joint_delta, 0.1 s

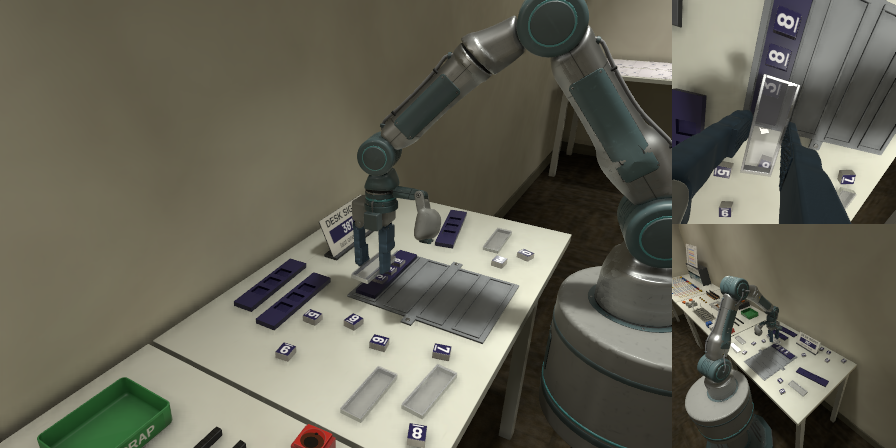R joints -19 29 109 3 45 -77, 499 173 85, -7 2 -100, -100 -6 7, 39. Torso joints 75. Base. Camera -31 1035 678, 54 -72 -44, -80 -60 -1

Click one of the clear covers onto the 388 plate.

R565501523490472439492 B500500500
